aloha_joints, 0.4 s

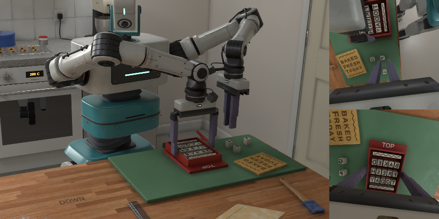R joints 115 0 -110 90 -64 72 92, 396 58 49, 0 0 -100, -18 -98 0, 128. L joints 134 49 -126 118 -65 78 137, 388 225 99, 0 0 -100, -98 17 0, 23. Torso joints 365. Base. Camera 1554 -922 677, -76 57 -31, 59 81 2
[2.346, 0.850, -2.201, 2.052, -1.134, 1.360, 2.390, 0.18, 2.003, 0.003, -1.922, 1.575, -1.117, 1.252, 1.598, 1.00, 0.365, 0.000, 0.000, 0.000]

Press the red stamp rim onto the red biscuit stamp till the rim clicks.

[2.345, 0.848, -2.201, 2.052, -1.134, 1.359, 2.391, 0.18, 2.066, 0.036, -1.894, 1.584, -1.062, 1.297, 1.574, 1.00, 0.365, 0.000, 0.000, 0.000]
